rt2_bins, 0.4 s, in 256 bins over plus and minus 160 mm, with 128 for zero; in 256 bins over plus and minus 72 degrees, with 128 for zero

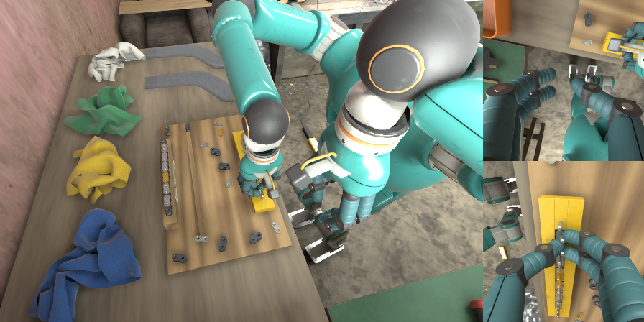R 445 64 49, -5 -9 -99, 100 -6 -5, 0, tips 0 -8 145, 12 7 147, -12 7 146. L 420 221 224, 0 0 -100, 0 -100 0, 16, tips 0 17 145, 12 -16 147, -12 -16 147. Base. Camera 601 334 550, -23 -57 -79, -93 38 1

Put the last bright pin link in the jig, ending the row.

0 126 127 127 135 115 128 255 128 125 130 128 131 129 128 130 129 128 128 128 128 128 128 222 128 128 128 128 128 128 128 128 128 128 128 128
